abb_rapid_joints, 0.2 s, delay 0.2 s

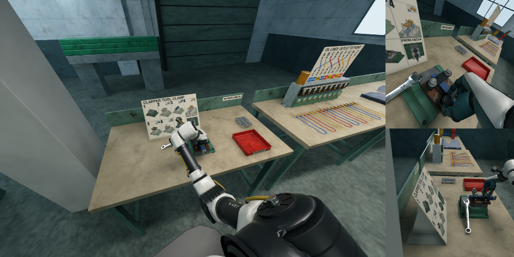R joints 24 5 88 -29 -93 79, 523 -364 988, 22 4 -97, 14 -99 -1, 15, tips 16 26 124, 15 68 125, 6 44 74, -10 41 66, -22 39 60. Torso joints 456. Base. Camera 63 -49 1568, 65 -41 -65, -53 -85 0
MoveAbsJ [24.2,5.4,87.7,-29.2,-92.8,78.5], vmax, fine, tool0;
g_MoveTo 14.9;
Set_thumb [15.5,25.8,124.3];
Set_index [15.3,67.8,125.3];
Set_middle [6.4,43.6,74.2];
Set_ring [-10.0,40.6,66.0];
Set_little [-21.6,39.1,59.8];
Set_torso [456.0];
Set_base [0.0,0.0,0.0];

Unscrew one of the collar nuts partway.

MoveAbsJ [39.6,1.2,61.0,-38.0,-111.0,125.3], vmax, fine, tool0;
g_MoveTo 14.6;
Set_thumb [16.0,25.4,124.2];
Set_index [15.2,67.5,125.3];
Set_middle [6.3,43.1,74.1];
Set_ring [-10.1,40.6,66.1];
Set_little [-21.4,39.2,59.9];
